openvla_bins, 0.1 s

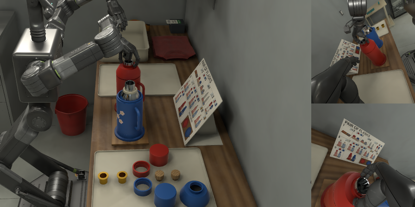R -137 -208 1854, -4 82 56, 94 21 -25, 59, tips 15 9 125, 24 83 125, 6 83 125, -10 41 57, -22 41 51. L -233 -430 2037, -4 83 56, -51 -50 70, 96, tips 15 30 112, 21 -123 113, 4 -123 114, -12 -124 110, -29 -119 90. Base. Camera 1181, 4 -82 -57

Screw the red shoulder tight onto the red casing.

128 128 128 130 96 106 183 128 129 128 128 129 128 128 127 128 128 128 128 129 126 129 128 128 128 128 128 128 255 128 128 128 128 128 128 128 128 128 128 128 128 128 128 128 128 128 128
